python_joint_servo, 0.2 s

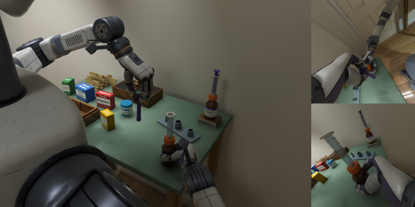R joints 28 37 -57 113 -152 27 -92, 483 37 49, -3 89 -45, 100 4 1, 45, tips 15 14 124, 24 74 125, 6 75 125, -10 43 56, -22 41 51. L joints 82 56 -62 124 101 -73 -5, 420 120 249, 1 0 -100, -28 96 0, 4, tips 15 -37 123, 24 -57 125, 6 -56 124, -10 -42 56, -22 -42 51. Torso joints 652. Base. Camera -4 -377 608, 61 61 -50, 71 -70 1
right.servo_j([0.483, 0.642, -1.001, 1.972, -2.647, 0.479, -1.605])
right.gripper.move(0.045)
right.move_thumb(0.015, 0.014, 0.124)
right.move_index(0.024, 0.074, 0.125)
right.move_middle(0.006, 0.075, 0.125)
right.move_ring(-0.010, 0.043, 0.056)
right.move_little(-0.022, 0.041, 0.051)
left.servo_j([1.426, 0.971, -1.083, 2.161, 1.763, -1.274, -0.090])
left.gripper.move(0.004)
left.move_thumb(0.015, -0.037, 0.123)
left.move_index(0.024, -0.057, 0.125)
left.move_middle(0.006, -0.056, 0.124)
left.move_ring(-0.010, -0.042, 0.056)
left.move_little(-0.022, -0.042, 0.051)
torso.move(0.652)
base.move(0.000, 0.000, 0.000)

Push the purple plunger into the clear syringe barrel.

right.servo_j([0.483, 0.641, -1.003, 1.967, -2.645, 0.475, -1.606])
right.gripper.move(0.029)
right.move_thumb(0.014, 0.036, 0.120)
right.move_index(0.022, 0.062, 0.123)
right.move_middle(0.006, 0.063, 0.122)
right.move_ring(-0.011, 0.042, 0.056)
right.move_little(-0.021, 0.041, 0.051)
left.servo_j([1.501, 0.833, -1.073, 2.042, 1.769, -1.322, -0.050])
left.gripper.move(0.000)
left.move_thumb(0.016, -0.046, 0.119)
left.move_index(0.022, -0.051, 0.123)
left.move_middle(0.006, -0.052, 0.122)
left.move_little(-0.021, -0.042, 0.051)
